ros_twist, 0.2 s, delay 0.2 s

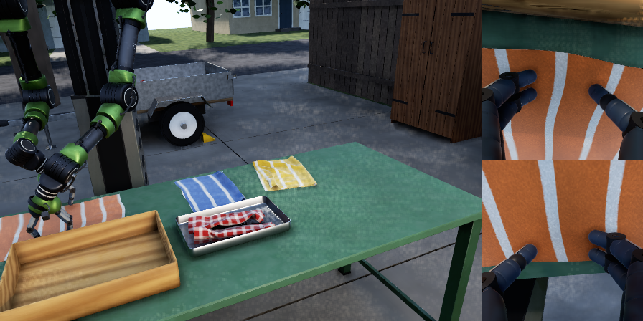R 295 -130 29, 0 0 -100, 27 -96 0, 58, tips 0 -38 146, 12 37 147, -12 37 147. L 521 -70 30, 0 0 -100, 27 -96 0, 59, tips 0 39 145, 12 -37 147, -12 -37 147. Base. Camera 1563 445 673, -92 9 -39, 11 99 -5

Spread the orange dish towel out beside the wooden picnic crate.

right_twist: {linear: {x: -0.001, y: 0.001, z: -0.035}, angular: {x: 0.00, y: 0.00, z: 0.00}}
right_gripper: {position: 0.059}
right_thumb: {thumb_x: 0.000, thumb_y: 0.000, thumb_z: 0.000}
right_index: {index_x: 0.000, index_y: 0.000, index_z: 0.000}
right_middle: {middle_x: 0.000, middle_y: 0.000, middle_z: 0.000}
left_twist: {linear: {x: -0.001, y: 0.000, z: -0.034}, angular: {x: 0.06, y: 0.02, z: 0.00}}
left_gripper: {position: 0.059}
left_thumb: {thumb_x: 0.000, thumb_y: 0.000, thumb_z: 0.000}
left_index: {index_x: 0.000, index_y: 0.000, index_z: 0.000}
left_middle: {middle_x: 0.000, middle_y: 0.000, middle_z: 0.000}
cmd_vel: {linear: {x: 0.000, y: 0.000}, angular: {z: 0.00}}
